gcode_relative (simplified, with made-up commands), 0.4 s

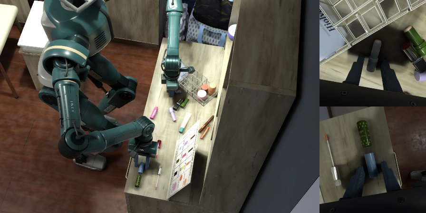R 360 -412 18, -1 -34 -94, -100 2 0, 33. L 416 -38 14, 1 1 -100, 20 -98 -1, 33. Base. Camera 556 -1139 1722, -9 51 -86, 98 18 1

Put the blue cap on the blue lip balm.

T1 G91 G1 X0.6 Y0.0 Z-2.4
